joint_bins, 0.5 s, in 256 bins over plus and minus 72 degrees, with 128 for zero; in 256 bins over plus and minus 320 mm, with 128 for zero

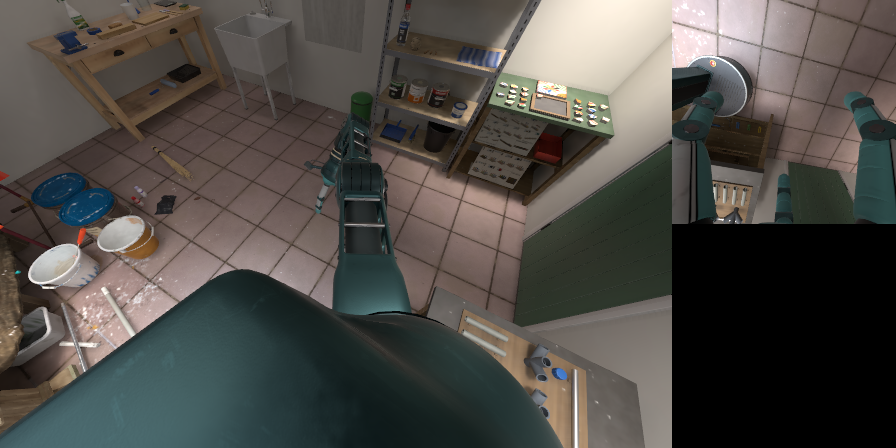R joints -44 70 16 29 -115 50, 437 413 295, 0 0 -100, 100 0 0, 148, tips 0 -84 153, 73 42 153, -73 42 153. Torso joints 823. Base. Head 46 57. Camera 82 51 904, 38 39 -84, 72 -70 0

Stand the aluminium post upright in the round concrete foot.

128 127 130 128 127 128 255 128 128 128 128 128 128 128 128 128 128 128 128 120 128 128
